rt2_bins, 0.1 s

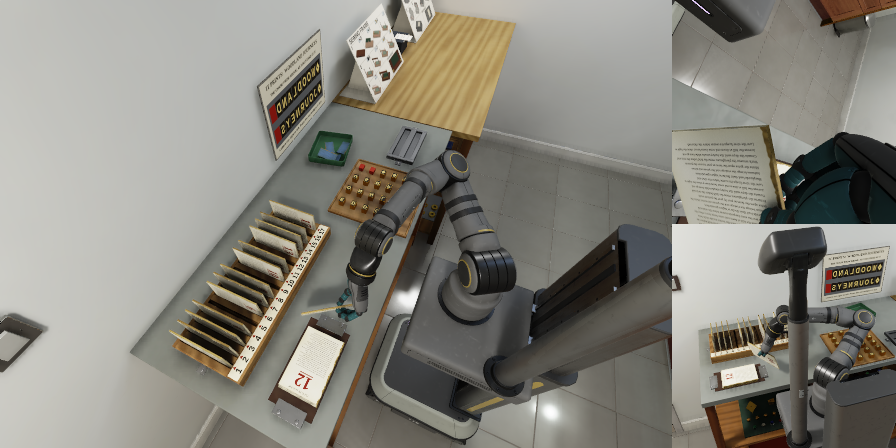R 342 194 153, 60 16 -79, -66 65 -37, 1, tips 13 34 103, 18 49 104, 3 47 105. Base. Camera 204 453 887, 28 -52 -81, -90 -43 -4

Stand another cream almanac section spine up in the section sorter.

0 132 110 130 135 136 117 255 128 128 128 128 128 128 128 128 128 128 128 128
